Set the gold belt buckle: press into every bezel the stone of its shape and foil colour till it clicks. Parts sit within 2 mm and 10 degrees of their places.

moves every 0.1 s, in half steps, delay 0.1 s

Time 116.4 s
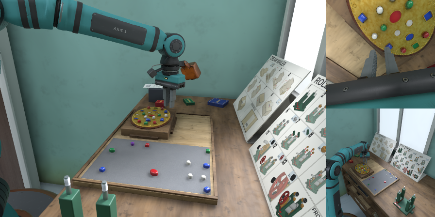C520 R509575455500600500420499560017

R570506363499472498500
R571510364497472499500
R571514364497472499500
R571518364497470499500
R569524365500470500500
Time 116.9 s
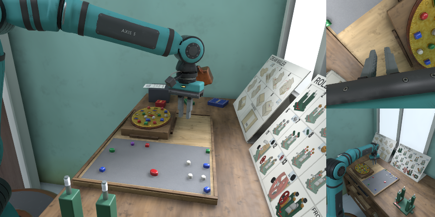C520 R522577430500600500411500545017

R567532370500472500500
R562536381500474500500
R548542405499478498500
R533544430497482499500
R519532459
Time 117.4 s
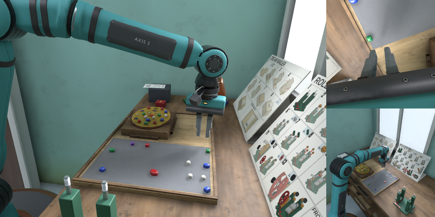C520 R534584408500600501404500529017

hold
hold
hold
hold
R497510499
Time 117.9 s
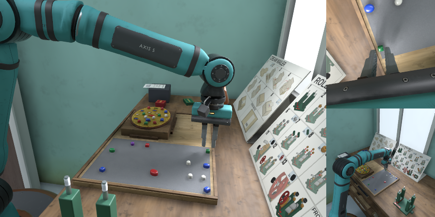C520 R536587404500600500403500525017

R497522499
R497528499
R497522499
R497512499
hold
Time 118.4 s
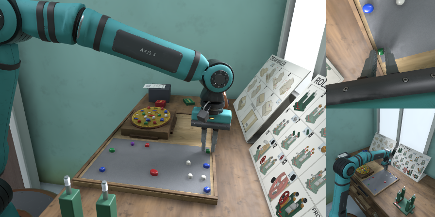C520 R536592404500600499403500525017

hold
R497498499502500499483
hold
hold
R498496501500500500500
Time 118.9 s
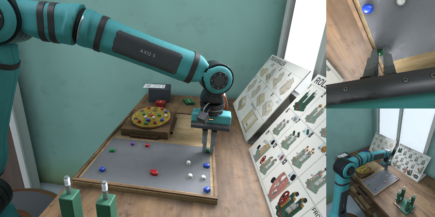C520 R535592404500600500403500525011

hold
hold
R497498499
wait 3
R497462499
R495430504500502500500
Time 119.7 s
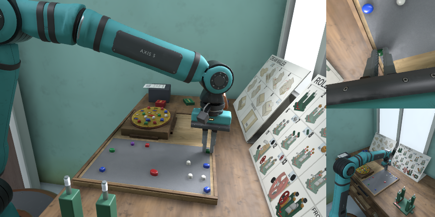C520 R535592404500600500403500525011

R481412529500512500500
R462416559500526500500
R443434592500544500500
R428450617500558500500
R419460631500570500500
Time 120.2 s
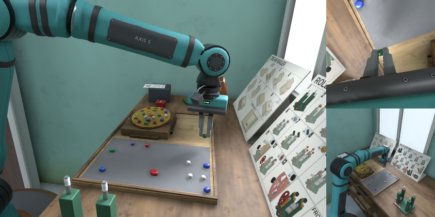C520 R531579413500600500408500538011

R415468637502578499500
R412476640502584499500
R412480640502586499500
R410484643502588499500
R410486643500588500500
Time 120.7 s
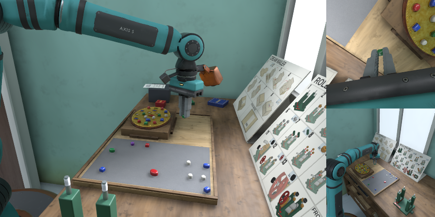C520 R516574438500600500438500578011

R410490643500588500500
R412496642500586500500
R415504637502584499500
R420512628502578499500
R432522604503566501500
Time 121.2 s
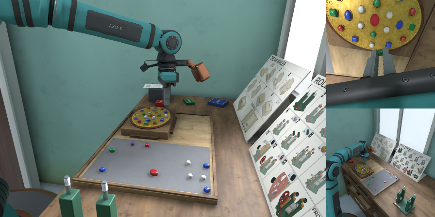C520 R500573464500600499488501599011

R450530578503554501500
R468526546
R483516523500520500500
R491504510500508500500
hold
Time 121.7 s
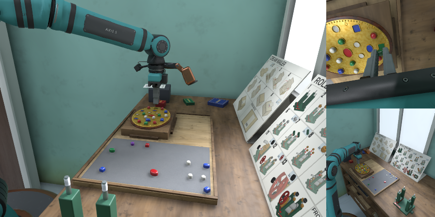C520 R493578477500600500517500599011

hold
R497498499
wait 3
R499498498
hold
hold
R497508499
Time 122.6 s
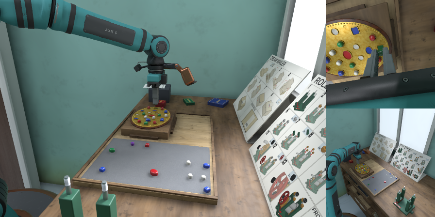C520 R493578477500600500518500598011

R497518499
R497524499
R497524499
R497524499
R497522499
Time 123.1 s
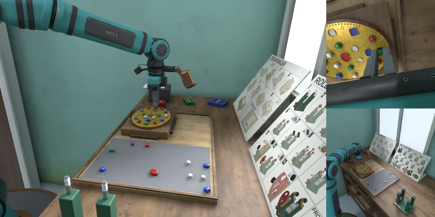C520 R493582477500600500518500598011

R497518499
hold
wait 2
R497506499
R497500499500500500510
R497498499500500500506
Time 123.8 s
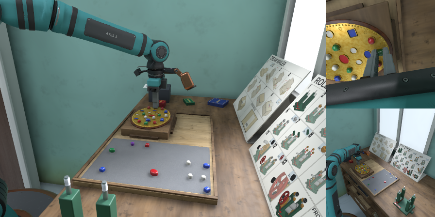C520 R493583477500600500518500598012

R497494499
R497496499
R497496499500500500504
hold
hold
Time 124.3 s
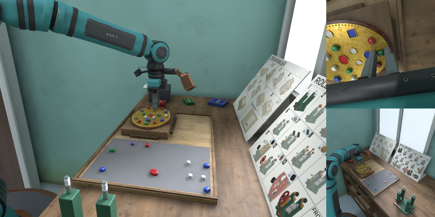C520 R493583477500600500518500598021

hold
R497478499
R498462494
R507450467502502499500
R516452434502506499500
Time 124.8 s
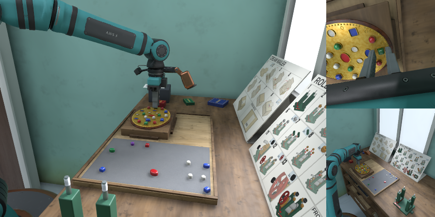C520 R493580476500600500518500598021

R530464397502510499500
R535476371500512500500
R540486357500514500500
R542494350497516499500
R543498347497518499500
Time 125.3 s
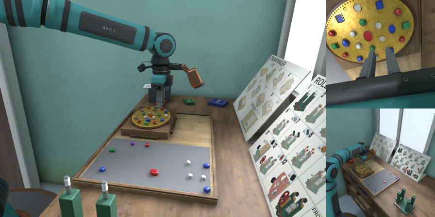C520 R499575454500600501525499597021

R543502347497518499500
R545506346499518498500
R545508346499518498500
R545512346499518498500
R543514347498520501500
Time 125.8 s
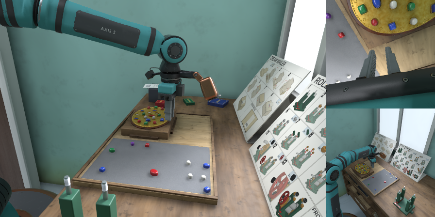C520 R508577426500600501536499593021

R543518347498518501500
R543524347498518501500
R541530354497518499500
R539536364499516498500
R531540390499514498500
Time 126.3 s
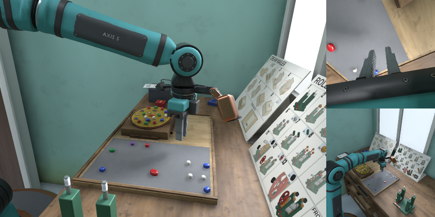C520 R515582399500600501547499588021

R523542419499512498500
R513532450
hold
hold
R499500496498500501500
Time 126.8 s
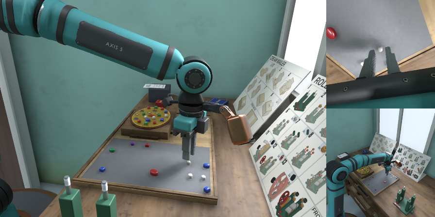C520 R519587388501600501552499586021

hold
hold
R497512499
R497524499
R497528499
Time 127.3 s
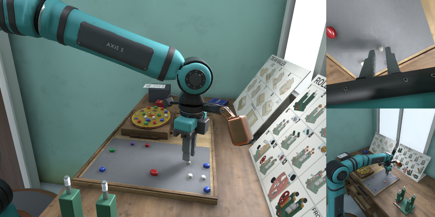C520 R519589388500600500552500586021

R497522499
R497512499
hold
hold
R498498501500500500479
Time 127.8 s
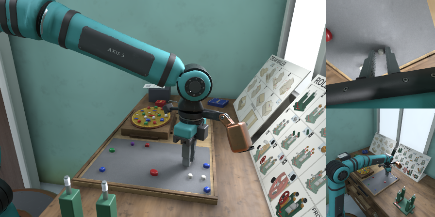C520 R519592388500600500551500586021

hold
hold
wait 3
R497482499
R495468504
R488450526
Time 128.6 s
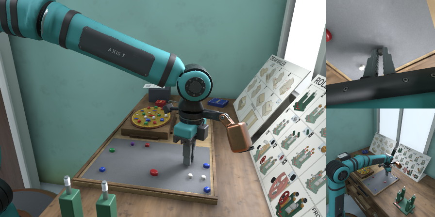C520 R519591388500600500551500586010

R477442558
R466442592
R458446616
R454452633
R450458640
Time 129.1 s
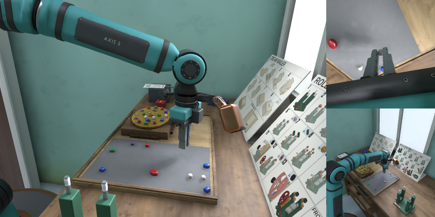C520 R514582401500600499551500586010

R447464644
R448468646
R448472646
R448476646
R446480646
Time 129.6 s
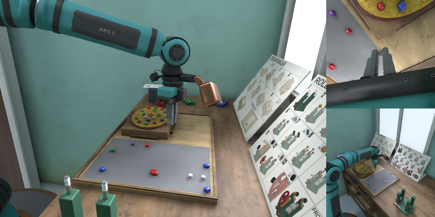C520 R506576428500600499552501586010

R446486646
R449494643
R453504635
R461516611
R469526582
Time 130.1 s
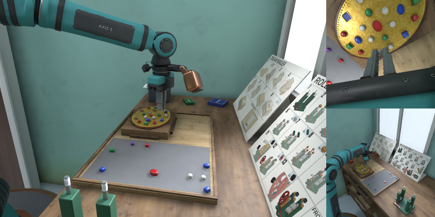C520 R497575454500600499551501586010

R480522548
hold
R495504508
hold
hold
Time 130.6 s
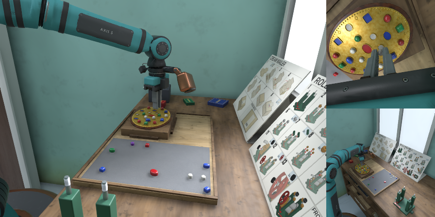C520 R494578463500600500551500586010

hold
R498508501
R498518501
R498524501
R498524501
R497522499
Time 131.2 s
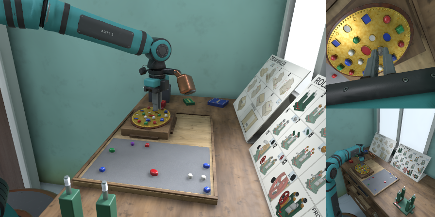C520 R494581463500600500551500586010

R497522499
R497518499
hold
hold
hold
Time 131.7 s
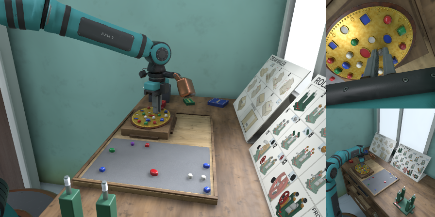C520 R494583463500600500551500586010

R498504501
R498498501
R498496501
R497496499502500499510
R497496499502500499507
R497494499
R497480499
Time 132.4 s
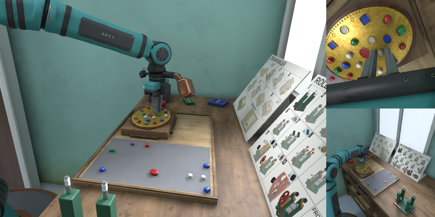C520 R494583463500600500551500586017

R498468494500500500511
R497460465499502498500
R498462426
R499474385500504500500
R500486357500506500500
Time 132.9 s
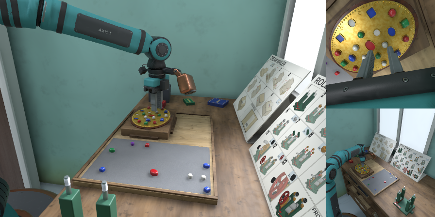C520 R494577455500600500552500585028

R498500342500508500500
R498506336500508500500
R498510334499508498500
R499516334497508499500
R499518334497510499500
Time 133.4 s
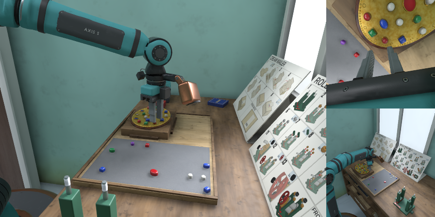C520 R494579426500600501556499583028

R499520334498510501500
R499522334498510501500
R499524334498508501500
R499526338497508499500
R500526346497506499500
